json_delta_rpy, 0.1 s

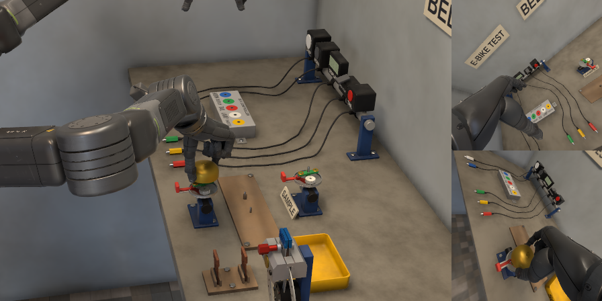R 503 -48 113, 0 0 -100, 72 69 0, 35, tips 15 11 124, 15 77 126, 6 44 63, -10 42 56, -22 42 51. L 556 237 338, 0 0 -100, -100 0 0, 96, tips 15 12 123, 21 -106 124, 4 -106 125, -13 -107 122, -28 -104 102. Base. Camera 339 -1277 884, 14 85 -51, 99 -15 2

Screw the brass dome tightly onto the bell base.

{"right": {"position": {"x": -0.3, "y": -0.4, "z": -1.9}, "rotation": {"roll": 0.1, "pitch": 0.2, "yaw": 0.1}, "grip": 0.21}}
